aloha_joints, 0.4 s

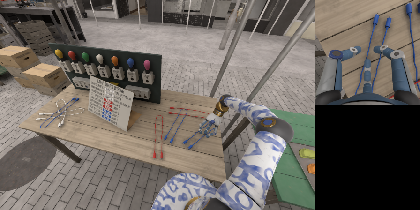R joints 35 68 48 72 -27 85 -25, 512 -31 64, -47 27 -84, 76 61 -22, 35, tips 0 -26 146, 22 13 147, -22 13 147. Torso joints 569. Base. Head 14 46. Camera 18 171 775, 68 17 -72, 25 -97 0
[0.611, 1.192, 0.831, 1.250, -0.480, 1.485, -0.433, 0.25, 0.000, -0.026, 0.146, 0.022, 0.013, 0.147, -0.022, 0.013, 0.147, 0.569, 0.000, 0.000, 0.000, 0.251, 0.799]

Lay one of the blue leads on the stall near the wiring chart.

[0.569, 1.196, 0.702, 1.242, -0.250, 1.551, 0.217, 0.25, 0.000, -0.026, 0.146, 0.022, 0.012, 0.147, -0.022, 0.013, 0.147, 0.569, 0.000, 0.000, 0.000, 0.250, 0.799]
